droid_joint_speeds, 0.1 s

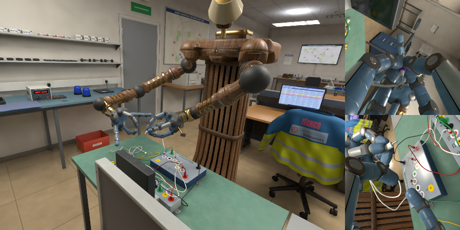R joints 49 59 -81 78 125 -86 113, 665 -113 265, -33 86 -39, -19 -46 -87, 24, tips 0 -22 163, 144 0 159, 0 22 163, -144 0 159. L joints 27 92 -132 132 -16 -81 10, 647 -21 285, 88 -39 -29, 47 82 33, 6, tips 0 12 178, 12 1 177, 2 -14 179, -14 1 178. Torso joints 398. Base. Camera 1219 665 661, -70 -65 -30, -69 72 5

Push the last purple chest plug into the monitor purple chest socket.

[0.07, 0.12, -0.16, 0.22, -0.36, -0.08, -0.21, 0.88, 0.000, 0.000, 0.000, 0.000, 0.000, 0.000, 0.000, 0.000, 0.000, 0.000, 0.000, 0.000, 0.00, 0.00, 0.00, 0.00, 0.00, 0.00, 0.00, 1.00, 0.000, 0.000, 0.000, 0.000, 0.000, 0.000, 0.000, 0.000, 0.000, 0.000, 0.000, 0.000, -0.003, 0.000, 0.000, 0.00]
